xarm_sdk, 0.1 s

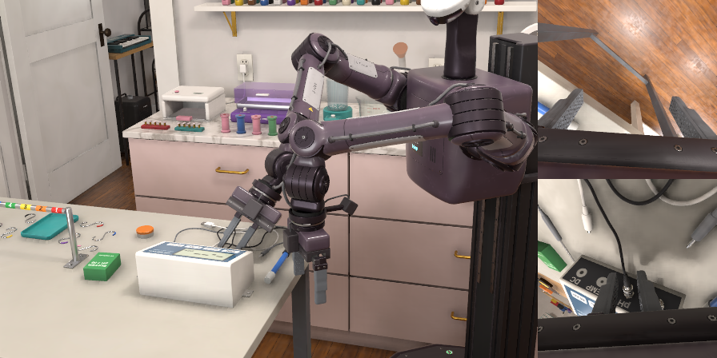R 641 96 42, 65 15 -75, -70 51 -51, 24. L 527 276 29, 0 0 -100, 0 100 0, 110. Camera 919 1409 688, -26 -90 -35, -96 29 -4
right.set_servo_cartesian([640.9, 95.9, 41.7, -145.8, 25.7, -109.7])
right.set_gripper_position(182)
left.set_servo_cartesian([527.3, 276.4, 29.1, -179.9, -0.1, -180.0])
left.set_gripper_position(850)

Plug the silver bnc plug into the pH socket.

right.set_servo_cartesian([640.6, 96.1, 41.2, -145.9, 25.7, -109.7])
right.set_gripper_position(0)
left.set_servo_cartesian([527.4, 276.4, 29.1, -180.0, -0.1, -180.0])
